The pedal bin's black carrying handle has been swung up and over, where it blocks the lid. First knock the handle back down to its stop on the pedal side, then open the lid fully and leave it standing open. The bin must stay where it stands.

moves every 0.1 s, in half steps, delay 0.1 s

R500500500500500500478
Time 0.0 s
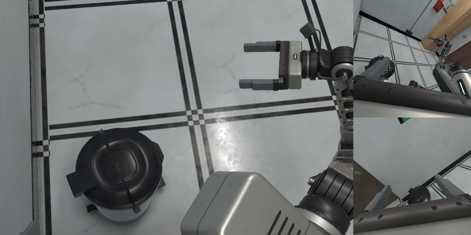C565 R554731391405528513520524595110e635776358 L462723295545531584586459469110e463757206

R492508498500500498500
R480518495500498496460
R465534490502498492500
R449550483503496488478
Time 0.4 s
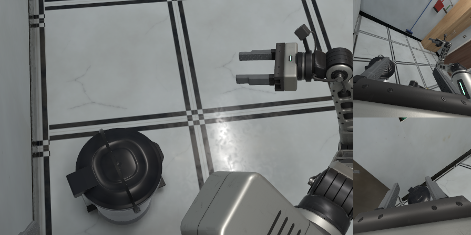C565 R551733391406530512520524595066e635776358 L462723295545531584586459469110e463757206

R437562478503496486500
R429568478503496484479
R427570478503496482500
R427572478505494482478
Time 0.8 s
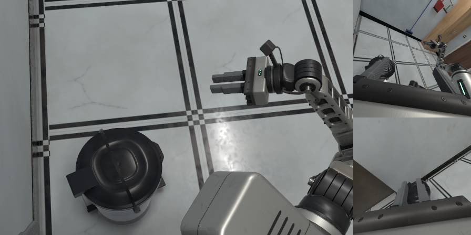C565 R534749386410543510519519596022e635773360 L462723295545531584586459469110e463757206

R427572476505494484500
R427572478503496484500
R427570478503496484500e452488539
R427570478503496484500e434510530
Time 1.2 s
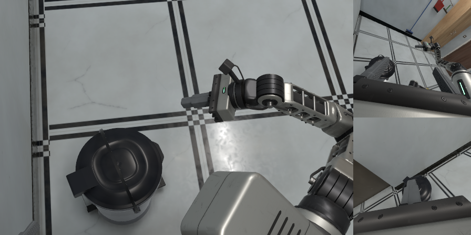C565 R520763381415552508518514597000e631768367 L462723295545531584586459469110e463757206

R427570478503496484500e421528519
R427572478503496482500e413536509
R425572478503496482500e410538499
R425570478505494482500e410536491
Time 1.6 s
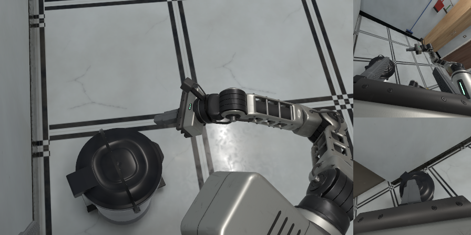C565 R502781376423564506516509598000e610775371 L462723295545531584586459469110e463757206

R425570478505494484500e413532487
R425570478503496484500
R427570478503496482500
R427570478503496482500
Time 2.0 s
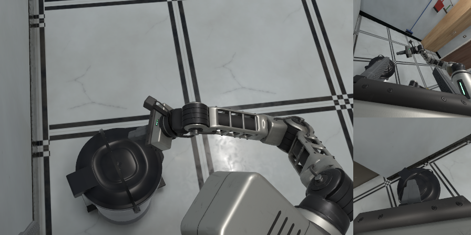C565 R486796371432573505512504599000e591781368 L462723295545531584586459469110e463757206

R431568478503496484500
R437562480503496486500
R449548485503496488500
R463532488502498492500
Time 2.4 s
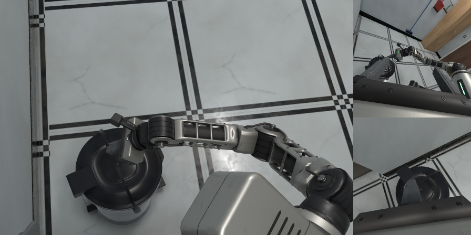C565 R473809367439579505510501600000e579782364 L462723295545531584586459469110e463757206

R478518495502500496500
hold
hold
R498502498
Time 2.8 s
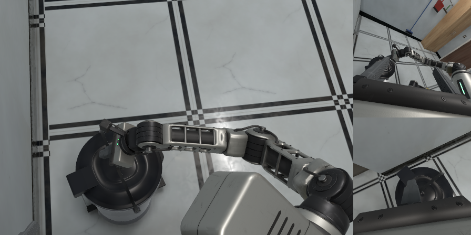C565 R470812366441581506509500600000e573782362 L462723295545531584586459469110e463757206

R492516496
R482532491
R475550489
R477560489500498500500
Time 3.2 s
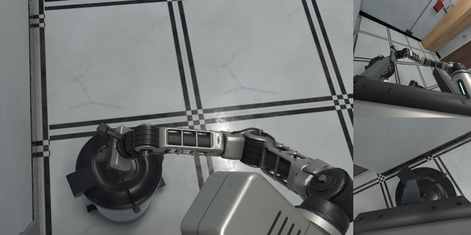C565 R466819364441581505509500600000e570783359 L462723295545531584586459469110e463757206

R512550505
R553528523
R574512536
R580504539 L500500500
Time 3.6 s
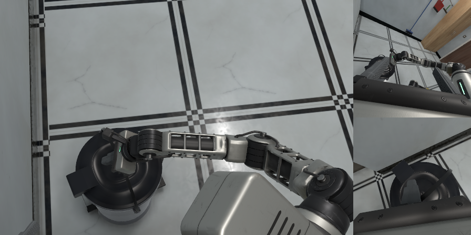C565 R474826368441581505508500600000e579785361 L462723295545531584586459469110e463757206

R584504539500498500500
R588506541500494500500
R592510543498488500500
R594514543498484502500
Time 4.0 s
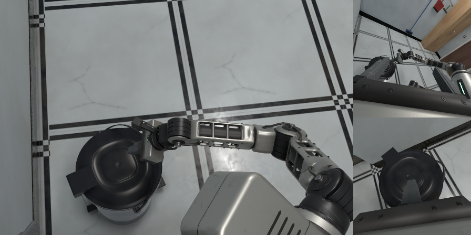C565 R494828377441581502504500600000e598782367 L462723295545531584586459469110e463757206

R592522543500484502500e583472515
R588530541500486502500
R580542535500486500500
R568550530500488500500
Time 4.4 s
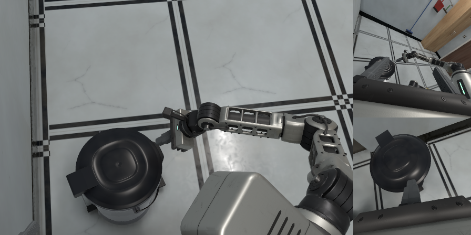C565 R513834385440580495492500600000e614776369 L462723295545531584586459469110e463757206

R549544521500492500500
R531532514500494500500
R516516507
hold
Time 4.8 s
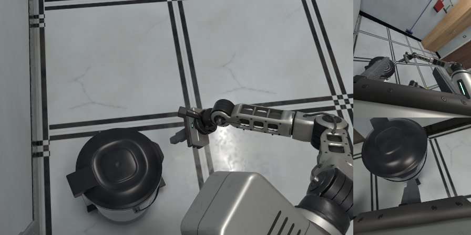C565 R521841389440580492487500599000e618775369 L462723295545531584586459469110e463757206

hold
hold
R494516498
R490532495
R486544493
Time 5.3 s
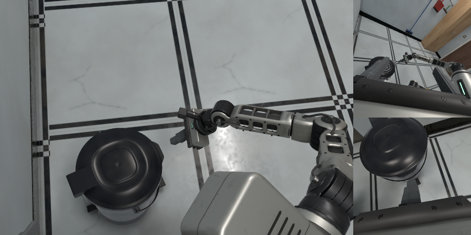C565 R520845388440580492488500599000e616777368 L462723295545531584586459469110e463757206

R486552493
R484554491
R482546491
R480534491
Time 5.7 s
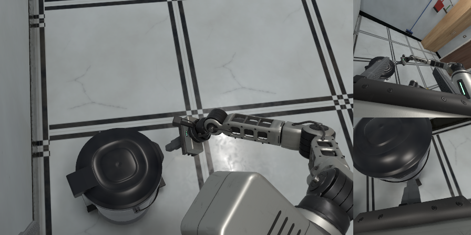C565 R516856387440580492487500599000e610782364 L462723295545531584586459469110e463757206

R480520491
R486508493
R492500498
R496490500
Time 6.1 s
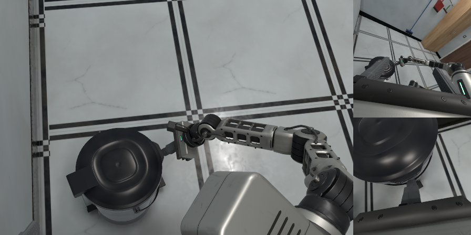C565 R513858385440580492488500599000e606784363 L462723295545531584586459469110e463757206

R498480498
R500472500
R500468502
R498460500
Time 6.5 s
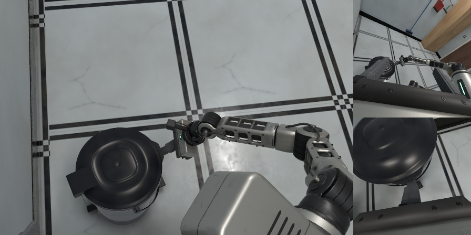C565 R513854385440580492488500599000e608783364 L462723295545531584586459469110e463757206

R498454500
R494446498
R492438498
R486428495
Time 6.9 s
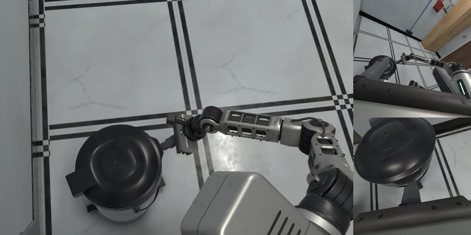C565 R512841385440580492488500599000e611778368 L462723295545531584586459469110e463757206

R480420491
R473414488
R467412484
R459414482
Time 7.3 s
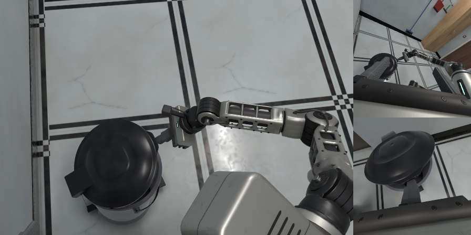C565 R507823382440580493488500599000e610774372 L462723295545531584586459469110e463757206

R453416479
R445420475
R442424471
R436428468
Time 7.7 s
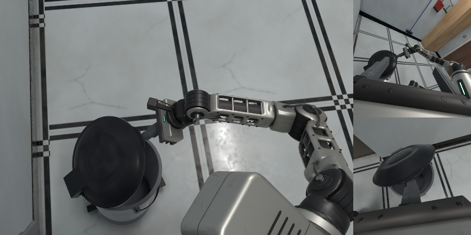C565 R497807378440580493488500599000e603773375 L462723295545531584586459469110e463757206

R432434468
R430442468
R428448466
R426456464
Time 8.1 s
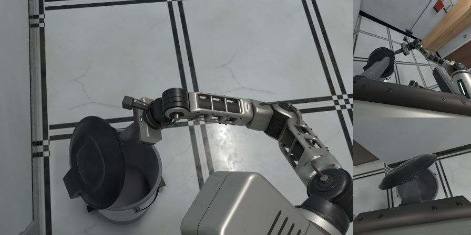C565 R480792370441580492488500599000e581770375 L462723295545531584586459469110e463757206

R424462464e415490479
R426470466
R430476468
R434482468
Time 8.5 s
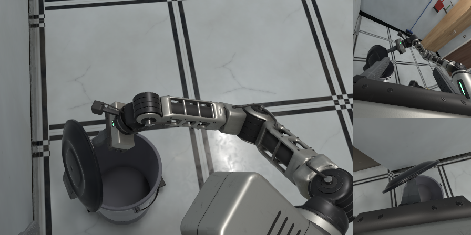C565 R464785362441580492487500599000e564767370 L462723295545531584586459469110e463757206

R438488470
R441494473
R445496475
R451498477
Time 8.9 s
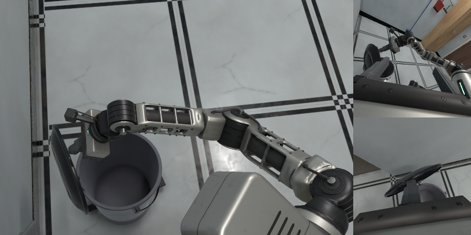C565 R452783357441580492487500599000e554764366 L462723295545531584586459469110e463757206

R457500479
R465502484
R473502486
R484500493
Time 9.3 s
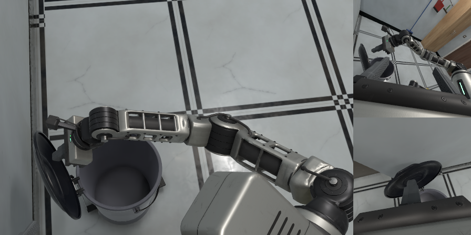C565 R443783352441580492488500599000e544759359 L462723295545531584586459469110e463757206

R494500498
hold
hold
R512494505500502500500
R523486511500506500510
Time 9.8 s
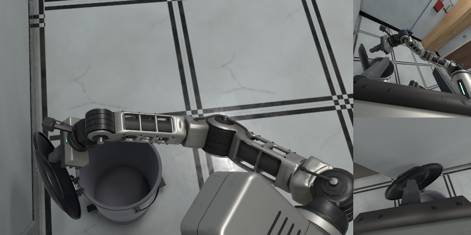C565 R442783352440580492488500599000e544759359 L462723295545531584586459469110e463757206

R537476520500510502500
R549468525500512502540
R558460529500514500540e540508530
R562456532500516500540e540506528
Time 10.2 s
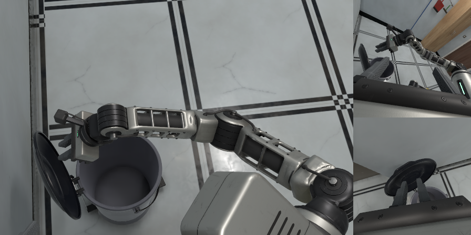C565 R451777357439579497496500600050e552761366 L462723295545531584586459469110e463757206

R558460531500516500540
R551464527500514500532
R539472520500510500500
R525482513500506500500
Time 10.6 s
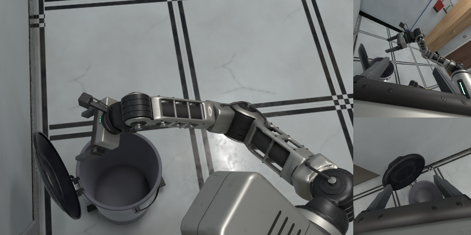C565 R462769362439579504506500600110e558761370 L462723295545531584586459469110e463757206

R512492507
hold
hold
hold
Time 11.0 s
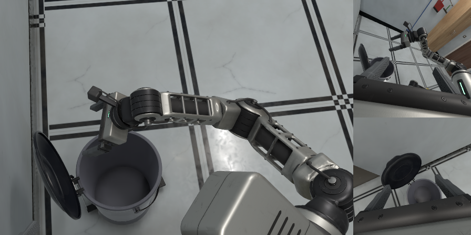C565 R466767364439579505508500600110e560761372 L462723295545531584586459469110e463757206

hold
hold
hold
hold
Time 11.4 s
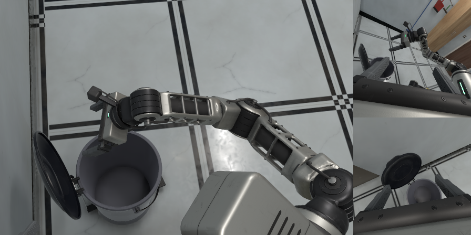C565 R466767364439579505508500600110e560761372 L462723295545531584586459469110e463757206

hold
hold
hold
hold
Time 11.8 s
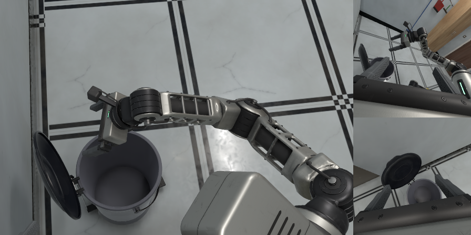C565 R466767364439579505508500600110e560761372 L462723295545531584586459469110e463757206

done
